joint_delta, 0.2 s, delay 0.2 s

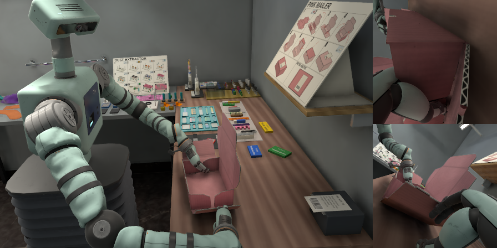R joints 28 41 -13 59 150 -99 -53, 472 -269 51, -4 62 -78, 29 76 58, 36, tips 12 15 104, 18 63 105, 3 64 105. L joints 30 40 -52 107 33 -45 -15, 474 91 14, 66 10 -74, -14 99 0, 0, tips 12 -33 104, 17 -42 104, 5 -43 104. Torso joints 296. Base. Camera 373 -977 688, 3 92 -40, 100 -5 -6

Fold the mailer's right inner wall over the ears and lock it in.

R514460506559518509520509t500495500i500506500m500505500 L499499499495496507496500t508468482i499522486m500506497 B500500500
